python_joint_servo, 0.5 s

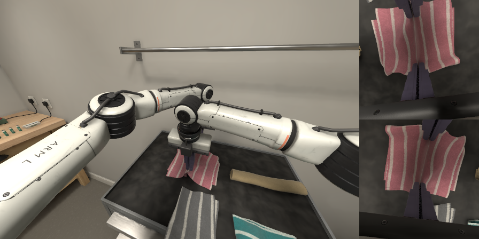R joints 95 -1 -87 77 85 -93 82, 482 70 1022, 17 -2 -99, -7 -100 0, 2. L joints 101 1 -106 41 109 -89 -146, 601 56 1023, -1 0 -100, 8 100 0, 2. Torso joints 401. Base. Head 15 28. Camera 158 24 1399, 85 23 -47, 26 -97 0
right.servo_j([1.660, -0.020, -1.516, 1.343, 1.476, -1.623, 1.432])
right.gripper.move(0.002)
left.servo_j([1.769, 0.017, -1.843, 0.719, 1.906, -1.552, -2.551])
left.gripper.move(0.002)
torso.move(0.401)
base.move(0.000, 0.000, 0.000)
head.move(0.263, 0.488)

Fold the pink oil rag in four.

right.servo_j([1.628, -0.016, -1.529, 1.342, 1.460, -1.602, 1.438])
right.gripper.move(0.003)
left.servo_j([1.742, 0.021, -1.844, 0.726, 1.889, -1.528, -2.547])
left.gripper.move(0.003)
